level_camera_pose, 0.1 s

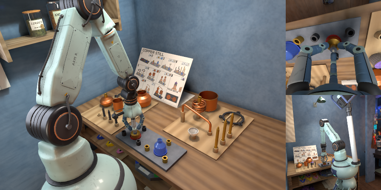R -90 631 793, 1 100 -2, -9 2 100, 27, tips 0 -22 147, 18 11 146, -19 11 146. Base. Camera 1472, -4 49 87, 100 8 0
R477658448501600498491502600027t500500500i500500500m500500500 B500500500

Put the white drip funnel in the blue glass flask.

R479653448501600498492502600060t500483500i515509501m485508500
